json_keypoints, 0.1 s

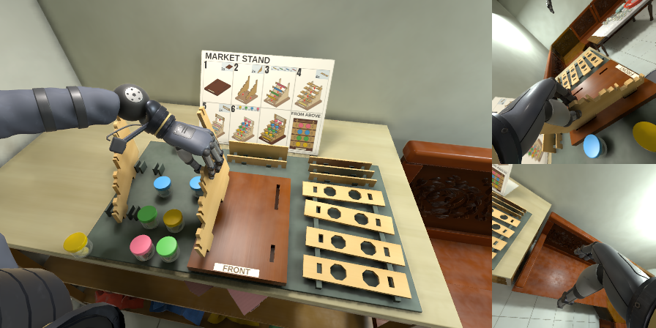R 399 -457 1147, 0 0 -100, 100 0 0, 96, tips 15 -12 123, 21 106 124, 4 106 125, -13 107 122, -28 104 102. L 449 259 943, 7 -23 -97, -14 96 -24, 4, tips 15 -36 125, 20 -55 126, 4 -55 125, -12 -54 121, -28 -53 108. Base. Head 22 46. Camera 125 30 1374, 64 26 -72, 38 -93 0
{"right": {"points": [398.9, -456.8, 1267.4, 340.9, -456.8, 1147.5, 456.9, -456.8, 1147.4], "thumb": [14.9, -12.0, 123.1], "index": [21.1, 105.6, 124.2], "middle": [3.9, 106.3, 125.3], "ring": [-12.5, 106.7, 121.6], "little": [-28.2, 104.4, 102.2]}, "left": {"points": [440.5, 286.9, 1059.2, 447.0, 270.8, 939.9, 450.4, 248.0, 945.5], "thumb": [14.9, -36.0, 124.7], "index": [20.4, -54.8, 125.6], "middle": [4.2, -54.6, 125.1], "ring": [-12.4, -53.8, 121.4], "little": [-27.7, -52.8, 108.5]}, "base": [0.0, 0.0, 0.000], "head": [0.385, 0.803]}

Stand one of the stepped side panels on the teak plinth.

{"right": {"points": [398.7, -457.0, 1267.4, 340.7, -456.9, 1147.5, 456.7, -456.9, 1147.4]}, "left": {"points": [440.8, 288.0, 1058.1, 448.2, 270.4, 939.3, 450.7, 251.1, 943.9], "thumb": [15.0, -55.1, 117.7], "index": [19.6, -41.9, 120.6], "middle": [3.9, -49.6, 122.4], "ring": [-12.5, -52.8, 120.8], "little": [-27.7, -52.9, 108.7]}}
